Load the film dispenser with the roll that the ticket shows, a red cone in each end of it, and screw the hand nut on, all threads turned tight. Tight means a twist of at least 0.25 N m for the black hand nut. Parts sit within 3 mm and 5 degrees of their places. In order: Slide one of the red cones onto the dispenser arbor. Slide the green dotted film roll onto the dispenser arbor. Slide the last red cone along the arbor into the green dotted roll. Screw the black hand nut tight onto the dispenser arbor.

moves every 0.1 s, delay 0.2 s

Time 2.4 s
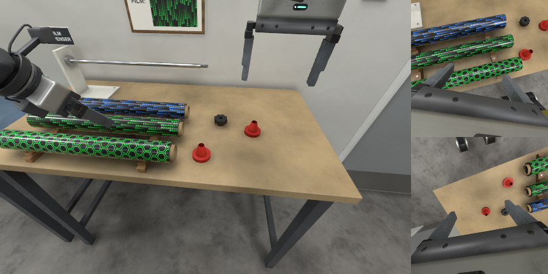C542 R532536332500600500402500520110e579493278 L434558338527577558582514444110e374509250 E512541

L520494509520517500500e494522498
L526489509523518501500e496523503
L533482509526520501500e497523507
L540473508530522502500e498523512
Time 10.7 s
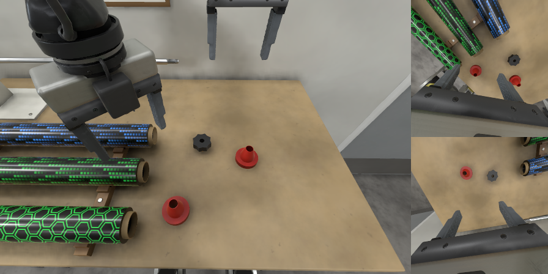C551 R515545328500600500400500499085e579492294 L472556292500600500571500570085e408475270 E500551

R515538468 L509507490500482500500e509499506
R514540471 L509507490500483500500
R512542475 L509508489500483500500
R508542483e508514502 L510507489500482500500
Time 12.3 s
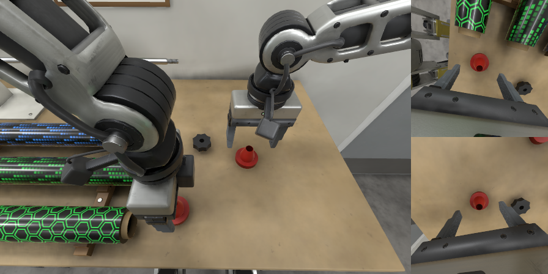C551 R524580310500600500400500499085e591504294 L484580278500600500499500600085e439469278 E500551

L500500500
R500501500500500500488 L500501500500500500488
R500504500 L499504500
R500510500 L499509500
R501518501 L500519500
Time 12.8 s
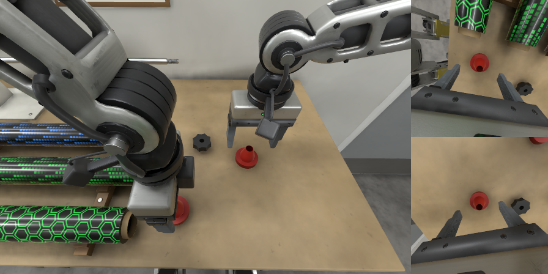C551 R524581310500600500400500499073e591504295 L484581278500600500499500600073e440469278 E500551

R501525502 L500526500
R501526502 L500525501
R500522501 L500522500
R500516500 L500517500
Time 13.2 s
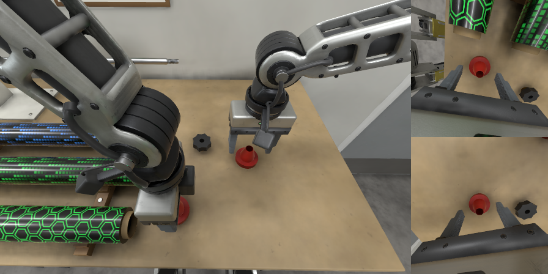C551 R524591311500600500400500499073e590510297 L483591278500600500499500600073e450472281 E500551

R500511500 L500511500e513505502
R500505500 L499505500e504503502
hold
hold
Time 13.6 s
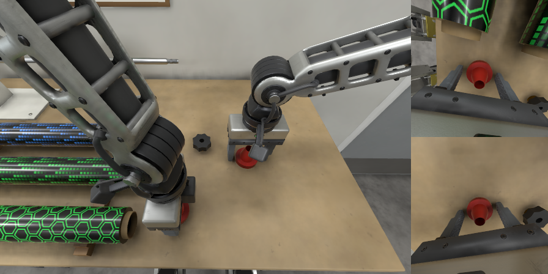C551 R524596311500600500400500499073e589512298 L483596278500600500499500600073e457474282 E500551

R500500500500500501475 L501500500500500500475
hold
R500500500500500500500 L500500500
hold
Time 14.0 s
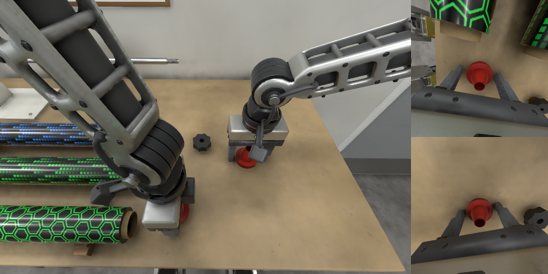C551 R524596311499600500400499499055e590512298 L483596278500600500499500600055e457474282 E500551

hold
R500500500500500500490
L500500500500500500490
hold
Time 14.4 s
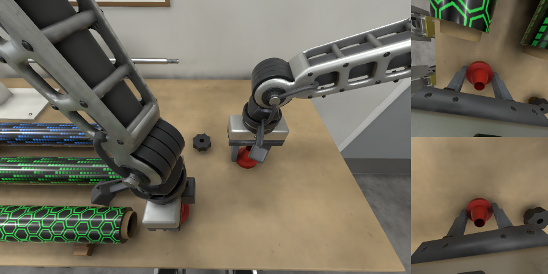C551 R524596311500600500400500499055e590512298 L483596278500600500499500600055e457474282 E500551

hold
hold
hold
R500493500 L500493500
R500484501 L500484501
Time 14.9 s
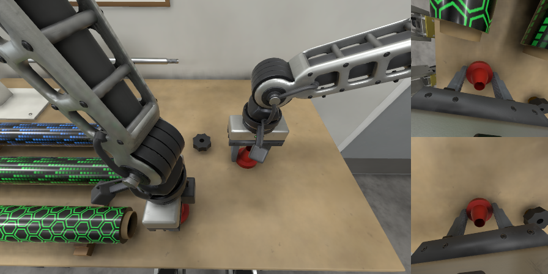C551 R524596311500600500400500499055e590512298 L483596278500600500499500600055e457474282 E500551

R498472502498502502500e505485493 L500471502499499498500
R496465505496504504500 L501463503497497495500
R494472509493507507500 L501468507494494492500
R492486511490510509500 L501479510491491489500
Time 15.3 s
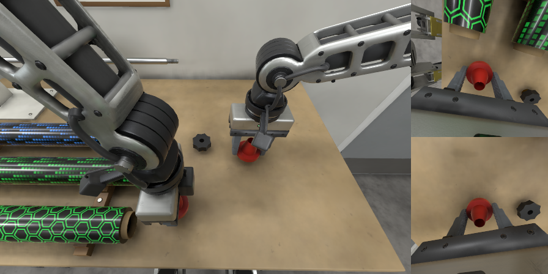C551 R523583313495600496400495504055e592507295 L484583280505600497496503600055e439471281 E500551

R491495513489511510500 L502486512490490488500
R490497514489511511500 L502488512490490487500
R490497514489511511500 L503488512490491487500
R490496514490511511500 L503488512490491488500
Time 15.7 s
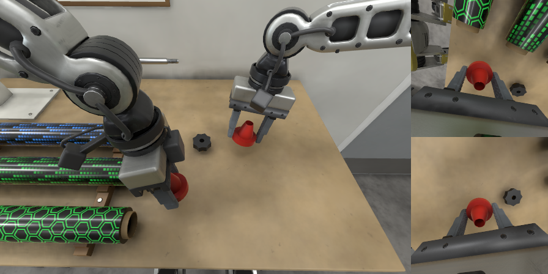C551 R520581317480597483403484520055e594512295 L484577284523596486485518597055e415480282 E500551

R490496514490510511500 L503488512490490488500
R491496514489510511500 L502488512491490487500
R491496514489511511500 L502488512491490487500
R490496514490511511500 L502487512490490487500
